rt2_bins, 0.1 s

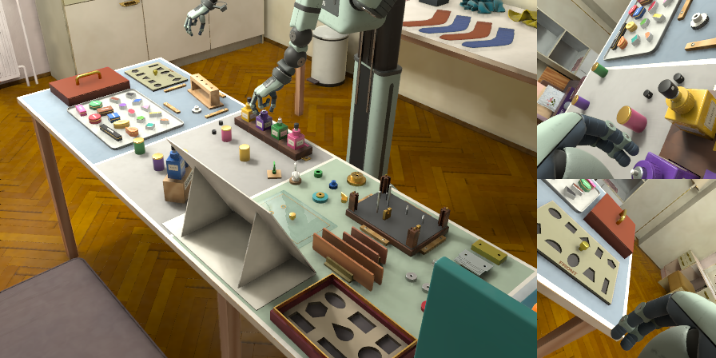R 473 -486 116, 9 -2 -100, 99 -8 9, 24, tips 12 21 105, 20 57 106, 5 58 106, -8 34 55. L 482 226 90, 1 0 -100, -99 11 -1, 35, tips 13 -16 104, 20 -63 105, 5 -63 105, -8 -33 55. Base. Camera 1173 1754 942, -35 -75 -56, -91 42 0

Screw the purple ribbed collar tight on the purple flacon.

0 128 128 128 128 128 128 177 128 128 128 128 128 128 128 128 128 128 128 128 128 127 125 128 128 128 172 128 126 128 128 130 128 128 130 128 128 128 128 128 128 128
